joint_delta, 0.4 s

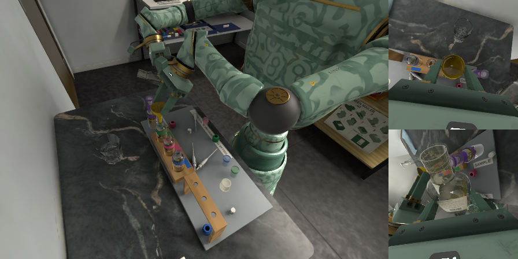R joints 43 58 -39 111 124 -84 70, 438 -199 202, 3 68 -73, -16 -72 -68, 72. L joints 81 -2 -88 91 79 -116 130, 499 -84 200, 55 1 -83, 2 -100 0, 54. Torso joints 322. Base. Camera 645 370 607, -35 -57 -74, -88 47 6

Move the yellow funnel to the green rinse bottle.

R500500500500501500500490 L470499481483450537483497 B500500500
